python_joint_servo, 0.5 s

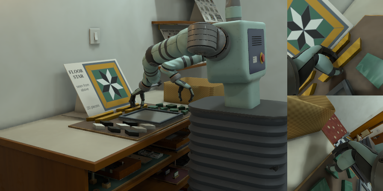R joints 63 61 -73 92 146 -129 -99, 386 -306 58, -1 0 -100, -99 -17 1, 36, tips 13 15 104, 20 64 105, 6 64 105. L joints 89 -4 -102 41 77 -61 100, 577 -120 30, 0 0 -100, -100 1 0, 31, tips 13 -18 104, 20 -62 105, 5 -61 105. Torso joints 268. Base. Camera -441 1390 423, 54 -83 -18, -84 -54 0
right.servo_j([1.092, 1.064, -1.275, 1.608, 2.549, -2.251, -1.735])
right.gripper.move(0.036)
right.move_thumb(0.013, 0.015, 0.104)
right.move_index(0.020, 0.064, 0.105)
right.move_middle(0.006, 0.064, 0.105)
left.servo_j([1.562, -0.066, -1.777, 0.710, 1.342, -1.067, 1.740])
left.gripper.move(0.031)
left.move_thumb(0.013, -0.018, 0.104)
left.move_index(0.020, -0.062, 0.105)
left.move_middle(0.005, -0.061, 0.105)
torso.move(0.268)
base.move(0.000, 0.000, 0.000)

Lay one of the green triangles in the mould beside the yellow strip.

right.servo_j([1.091, 1.062, -1.275, 1.606, 2.548, -2.251, -1.736])
right.move_middle(0.006, 0.063, 0.105)
left.servo_j([1.549, -0.069, -1.756, 0.702, 1.322, -1.072, 1.734])
left.gripper.move(0.024)
left.move_thumb(0.013, -0.021, 0.104)
left.move_index(0.020, -0.058, 0.105)
left.move_middle(0.005, -0.056, 0.105)
